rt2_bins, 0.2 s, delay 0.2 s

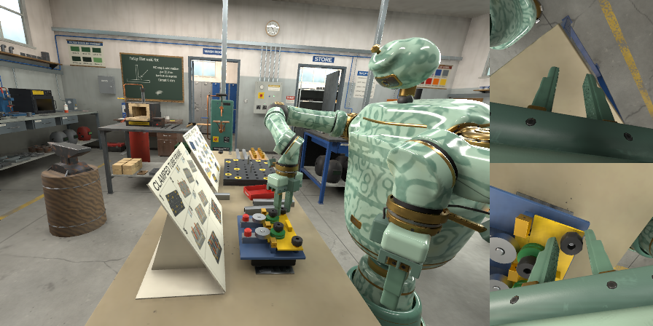R 401 -10 934, 0 1 -100, -84 -54 0, 35. L 321 360 986, 0 1 -100, 74 68 0, 33. Base. Camera 590 623 1264, -9 -96 -27, -100 8 5

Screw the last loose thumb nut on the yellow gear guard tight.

0 127 128 127 128 128 55 255 128 128 128 128 128 128 179 128 128 128
